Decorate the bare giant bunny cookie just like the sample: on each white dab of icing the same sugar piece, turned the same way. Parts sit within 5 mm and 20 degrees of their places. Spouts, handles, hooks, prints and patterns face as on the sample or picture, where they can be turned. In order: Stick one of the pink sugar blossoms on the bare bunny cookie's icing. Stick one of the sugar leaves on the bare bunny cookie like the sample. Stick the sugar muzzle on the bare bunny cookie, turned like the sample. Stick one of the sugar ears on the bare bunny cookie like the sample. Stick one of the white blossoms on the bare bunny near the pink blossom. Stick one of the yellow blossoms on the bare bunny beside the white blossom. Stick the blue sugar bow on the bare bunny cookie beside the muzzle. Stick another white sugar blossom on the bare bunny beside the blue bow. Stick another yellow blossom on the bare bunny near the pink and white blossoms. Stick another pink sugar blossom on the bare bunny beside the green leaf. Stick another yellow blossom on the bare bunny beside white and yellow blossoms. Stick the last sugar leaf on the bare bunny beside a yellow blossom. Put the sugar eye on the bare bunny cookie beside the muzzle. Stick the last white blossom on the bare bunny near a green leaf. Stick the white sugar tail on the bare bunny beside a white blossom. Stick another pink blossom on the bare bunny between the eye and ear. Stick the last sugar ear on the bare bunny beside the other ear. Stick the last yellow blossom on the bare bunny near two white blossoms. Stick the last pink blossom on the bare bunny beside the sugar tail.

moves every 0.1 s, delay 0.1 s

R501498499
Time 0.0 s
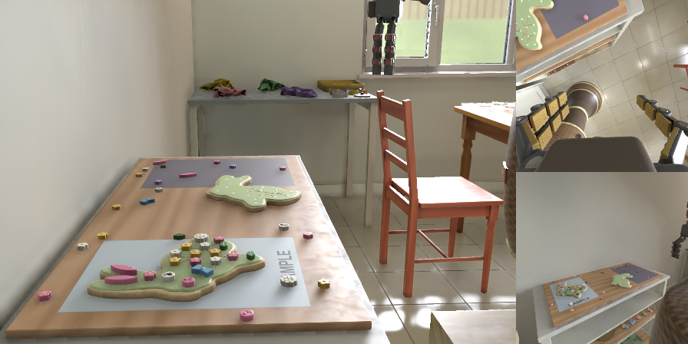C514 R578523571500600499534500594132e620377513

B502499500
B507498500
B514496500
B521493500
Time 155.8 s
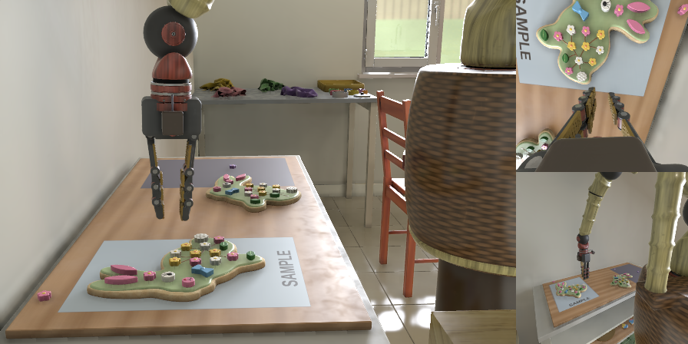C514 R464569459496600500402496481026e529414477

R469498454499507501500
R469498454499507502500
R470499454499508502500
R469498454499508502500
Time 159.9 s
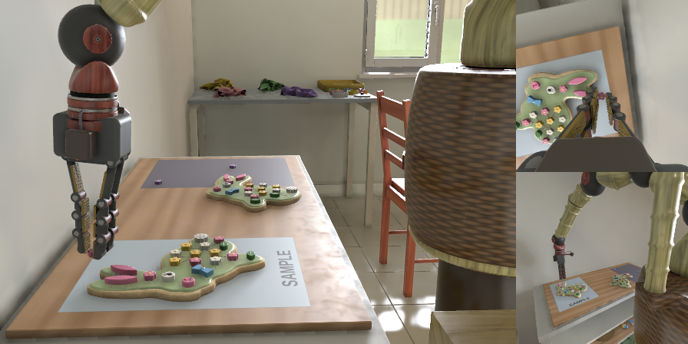C514 R445570429493600500401493515015e523432458

R536497542501508499500
R536497542501508499500
R536498542500508499500
R536497542500508499500
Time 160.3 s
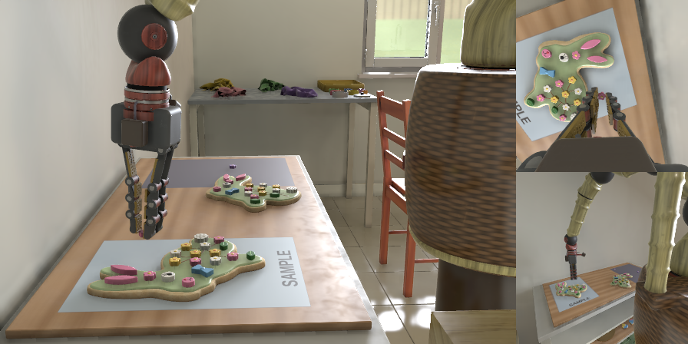C514 R458569443493600501403492525015e528420466

R536498542500508499500
R536498542501508500500
R536499542501508500500
R536498541501508500500
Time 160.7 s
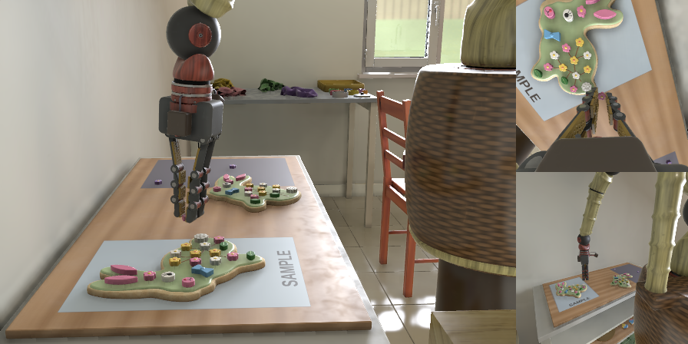C514 R474569463493600502407492537015e533411475

R536499542500508499500
R536498542500508499500
R536499542500508499500
R536499542501507500500
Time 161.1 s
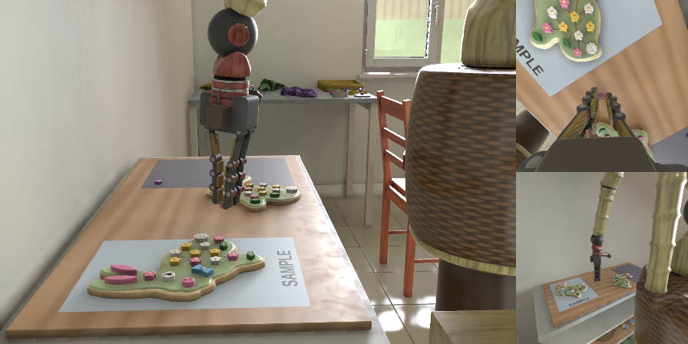C514 R489569480493600502412493547015e538406484

R536499542501508500500
R536499542501508500500
R536499542501508499500
R535499542501508499500
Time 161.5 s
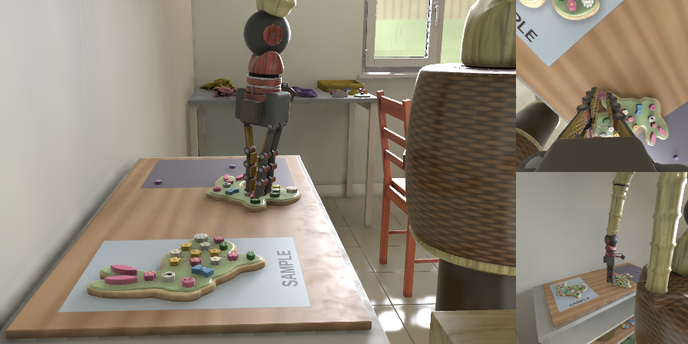C514 R503569497494600503418493557015e543402494

R532500538501507500500
R528500533501506500500
R521501523501504500500
R513501515500503499500
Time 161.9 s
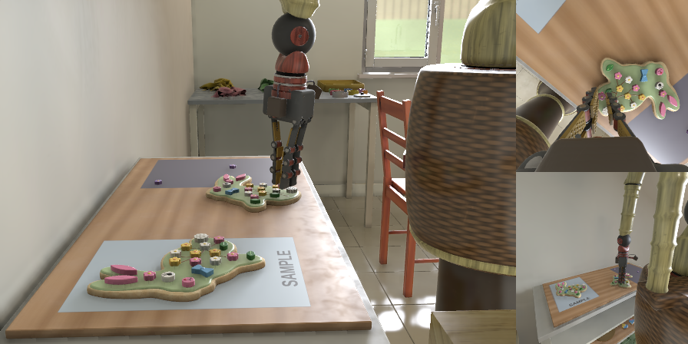C514 R514570510494600504423493564015e548400504

R505500507
hold
hold
R502498500
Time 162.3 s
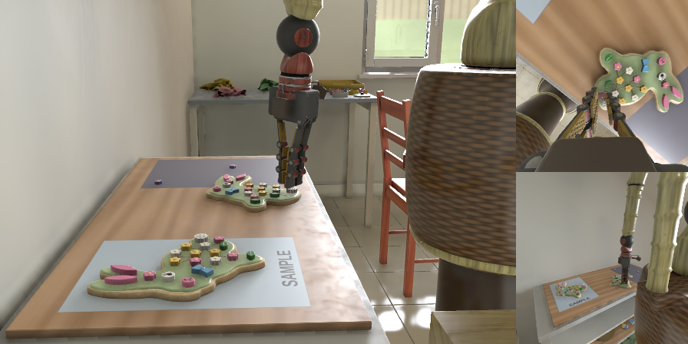C514 R517570514495600504425494566015e548400507

hold
hold
hold
R501504501
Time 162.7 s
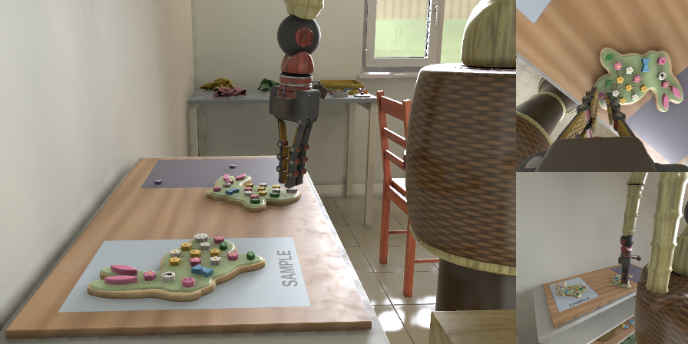C514 R517570514495600504425493566015e549400507

R501508501
R501510501
R501509501
R501507501
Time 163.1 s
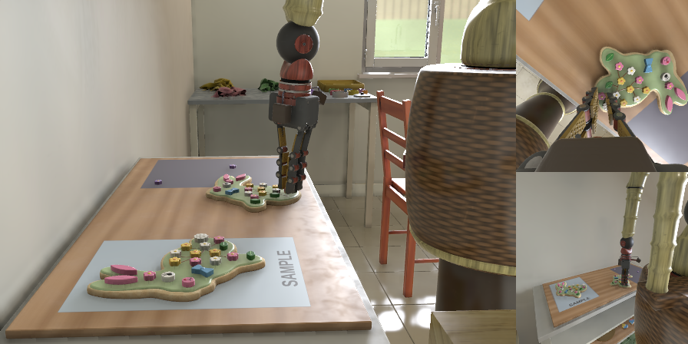C514 R517573514495600504425494566015e547403507

R503505500500500501510
R501501500501500501505
hold
R501500501500500500500
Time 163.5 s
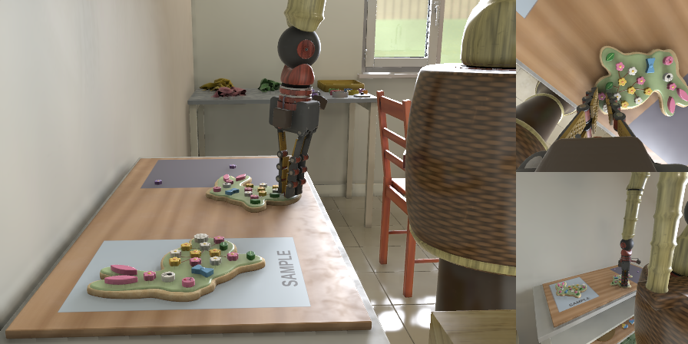C514 R517575514494600505425493565015e548405507

hold
R501499501
hold
hold
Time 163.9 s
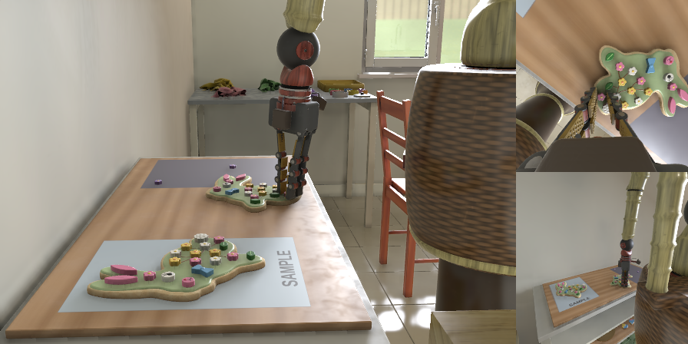C514 R517576514495600505425493566020e548405507

hold
R501492500
R501484500500500500540
R501475500500500500540
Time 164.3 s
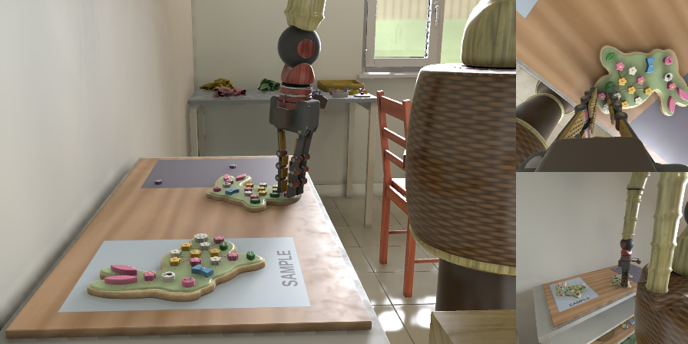C514 R517574514494600505425493566020e548405507

R503469500500500500540
R505463500499500499540
R507459500499500499540
R509458500498500498540
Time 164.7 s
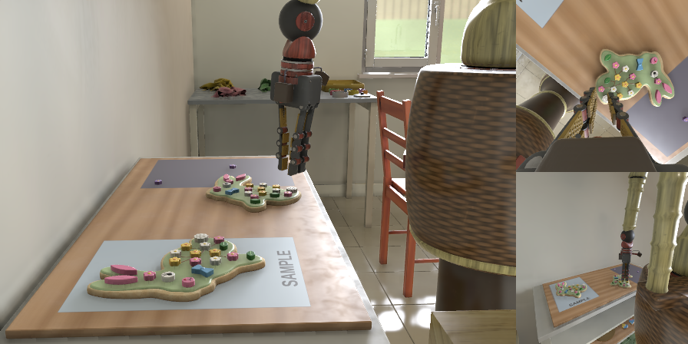C514 R518563514495600504425493566023e552394507

R510458499498500498540
R512461499498500497540
R512465499498500497540
R510472499498500497540
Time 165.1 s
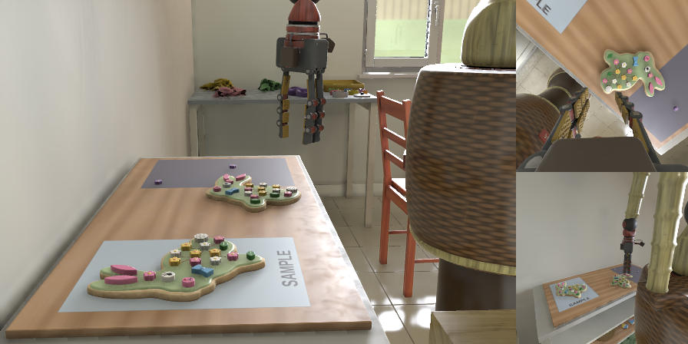C514 R521547513497600502425496566056e563380506

R508479500498500498540
R505489500499500498540
R502495501500500499540
R501499501500500500540
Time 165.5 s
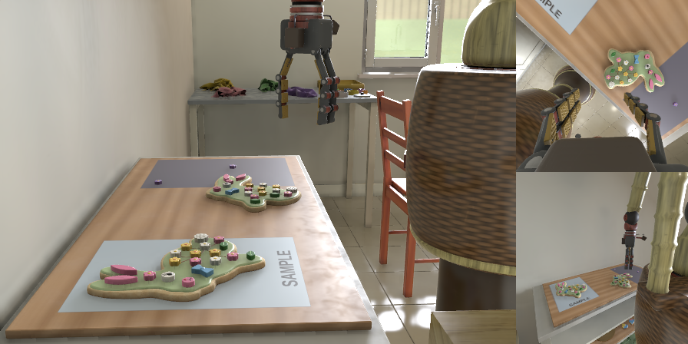C514 R524538513500600500425500566096e570375506

hold
hold
R502498500
hold
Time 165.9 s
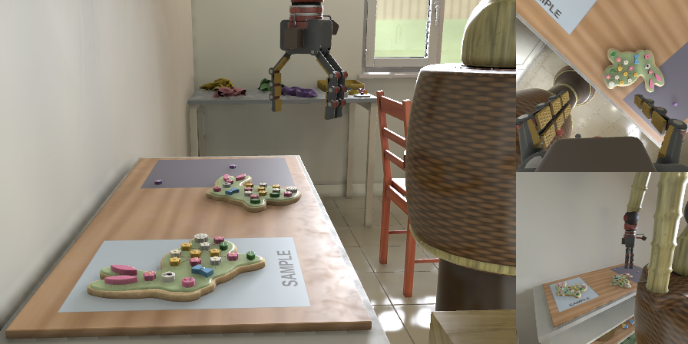C514 R524538513500600500425500566130e570375506

hold
hold
hold
hold
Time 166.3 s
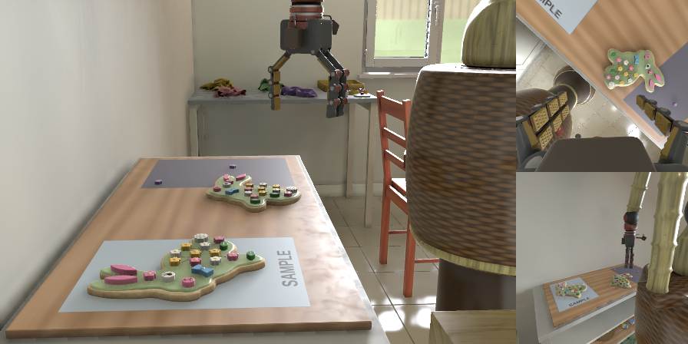C514 R524538513500600500425500566131e570375505

hold
hold
hold
hold
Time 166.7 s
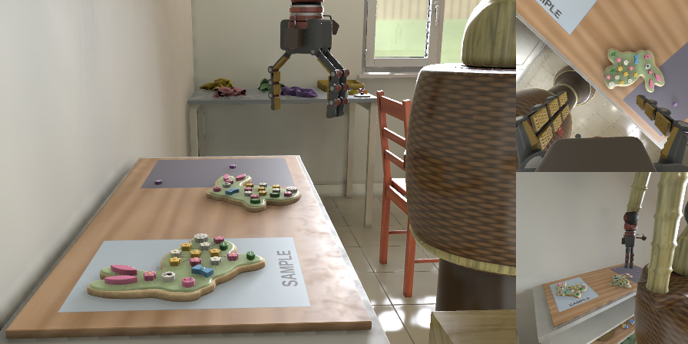C514 R524538513500600500425500566131e570375505

done
